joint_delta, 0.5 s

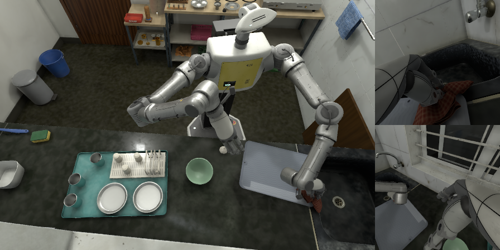R joints 69 66 -23 109 -91 88 -116, 539 -156 416, -9 47 -88, 100 6 -7, 104, tips 9 -10 133, 25 112 135, 7 113 135, -11 113 131. L joints 83 32 -103 59 -128 91 -36, 762 295 25, 33 30 -90, -5 -94 -34, 0, tips 17 -40 134, 26 -55 136, 4 -52 136, -11 -51 129. Torso joints 704. Base. Camera 888 -395 1137, -51 7 -86, 15 99 -1

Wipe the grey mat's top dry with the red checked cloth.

R500500500499501500499500t500500500i500500500r500500500 L516446509619522604598500t504463481i494523489m502512493r500500500 B500500500
